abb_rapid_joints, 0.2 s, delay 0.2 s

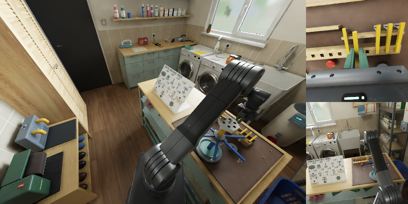R joints 47 57 56 0 66 7, 450 -521 106, 1 0 -100, -82 -57 0, 9. Torso joints 525. Base. Camera -86 8 712, 73 10 -68, 13 -99 0
MoveAbsJ [47.5,57.0,56.5,0.2,66.1,7.4], vmax, fine, tool0;
g_MoveTo 9.1;
Set_torso [524.6];
Set_base [0.0,0.0,0.0];

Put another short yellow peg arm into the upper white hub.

MoveAbsJ [48.4,44.7,62.5,0.3,72.7,25.8], vmax, fine, tool0;
g_MoveTo 0.0;
Set_base [0.1,0.0,0.0];
